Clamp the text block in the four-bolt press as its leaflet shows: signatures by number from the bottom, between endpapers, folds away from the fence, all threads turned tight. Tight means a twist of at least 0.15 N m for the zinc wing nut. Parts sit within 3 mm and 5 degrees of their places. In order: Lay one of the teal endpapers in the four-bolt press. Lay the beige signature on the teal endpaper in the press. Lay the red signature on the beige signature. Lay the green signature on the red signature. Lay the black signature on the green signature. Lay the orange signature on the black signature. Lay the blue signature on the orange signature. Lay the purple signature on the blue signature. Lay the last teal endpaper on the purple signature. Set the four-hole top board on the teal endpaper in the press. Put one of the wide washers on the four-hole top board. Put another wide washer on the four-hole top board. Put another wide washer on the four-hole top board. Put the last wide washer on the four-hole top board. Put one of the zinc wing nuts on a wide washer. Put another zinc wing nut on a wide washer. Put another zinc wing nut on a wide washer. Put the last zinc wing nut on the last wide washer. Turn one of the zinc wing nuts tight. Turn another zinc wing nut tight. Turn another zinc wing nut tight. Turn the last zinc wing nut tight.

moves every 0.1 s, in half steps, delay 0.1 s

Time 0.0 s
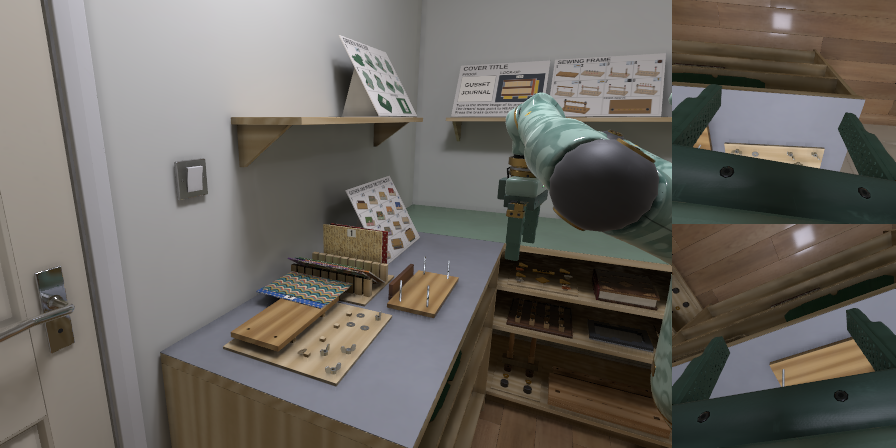C515 R624571502501600500440500420110e688521536 L580558420500600499440500420110e566517351

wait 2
L500502504502496500500
L497506510506492499500
L496510516510488497500
R502498498 L494512523512484497500
R502498498 L489516531517478496500
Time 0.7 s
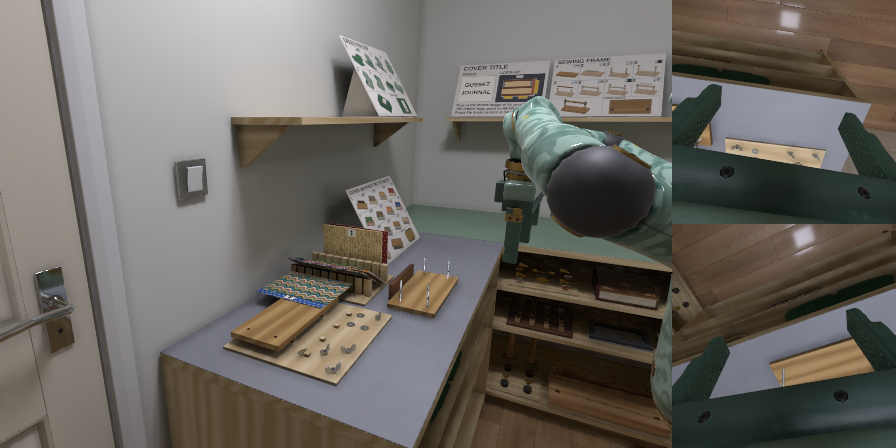C515 R624571502501600500440500420110e688521536 L580560423502600505446505416110e566519351

L486518539523474496500
L481520544527472495500
L476520552531468493500
L470518557535464492500
L463514562541464492500
